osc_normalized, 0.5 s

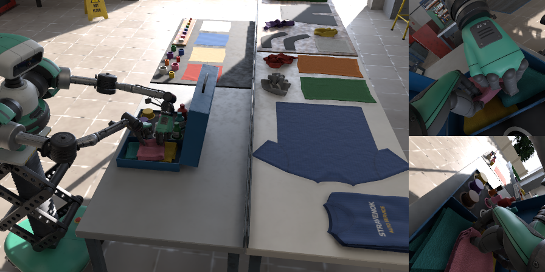R 529 153 870, 17 3 -99, 0 100 3, 4, tips 14 32 124, 25 50 125, 7 52 125, -10 43 56, -22 41 51. L 605 153 871, -12 -3 -99, 0 100 -3, 4, tips 15 -31 125, 20 -51 126, 3 -49 124, -10 -43 56, -22 -42 51. Base. Camera 1016 -1335 2002, -10 81 -58, 99 13 0

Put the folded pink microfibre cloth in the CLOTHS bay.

[0.002, 0.003, 0.002, 0.000, 0.000, 0.000, 0.27, -0.013, -0.209, 0.053, 0.015, 0.190, 0.020, 0.005, 0.180, 0.030, 0.001, -0.018, 0.059, 0.000, -0.013, 0.040, 0.001, 0.000, -0.004, 0.000, 0.000, 0.000, 0.27, -0.013, 0.205, 0.051, 0.019, -0.213, 0.030, 0.006, -0.191, 0.030, 0.001, 0.013, 0.048, 0.002, 0.012, 0.040, 0.000, 0.000, 0.000]
